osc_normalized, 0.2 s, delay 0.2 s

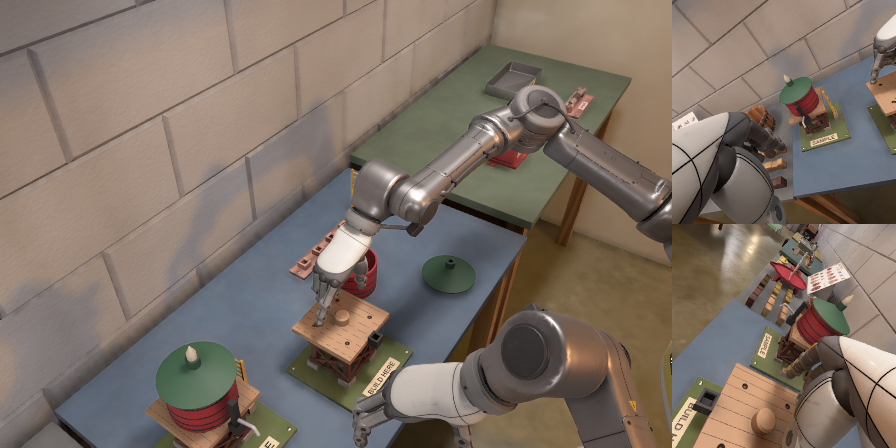R 723 -8 185, 2 -1 -100, 52 85 0, 72, tips 9 -9 133, 18 111 135, 6 48 88, -11 43 81. L 556 302 330, 0 0 -100, -100 0 0, 104, tips 9 10 133, 25 -112 135, 6 -113 135, -11 -113 131. Base. Camera 558 683 969, 19 -74 -64, -97 -24 -1

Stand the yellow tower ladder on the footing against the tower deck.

[0.004, -0.028, 0.000, -0.002, 0.002, -0.014, -0.36, -0.001, 0.025, 0.005, -0.004, -0.013, 0.005, 0.000, 0.000, 0.000, -0.003, 0.007, -0.010, 0.000, 0.000, 0.000, 0.000, 0.000, 0.000, -1.00, 0.000, 0.000, 0.000, 0.000, 0.000, 0.000, 0.000, 0.000, 0.000, 0.000, 0.000, 0.000, 0.000, 0.000, 0.000]
